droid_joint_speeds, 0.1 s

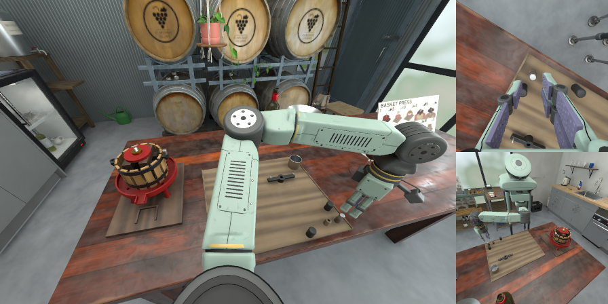R joints 1 109 85 104 70 90 33, 500 -395 115, -1 0 -100, -67 74 0, 32. Torso joints 615. Base. Head 0 40. Camera 241 0 554, 77 0 -64, 0 -100 0

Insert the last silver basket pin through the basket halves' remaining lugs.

[-0.02, -0.15, 0.18, 0.12, 0.19, -0.17, -0.04, 0.73, -0.001, 0.000, 0.000, 0.00, 0.00, 0.00]
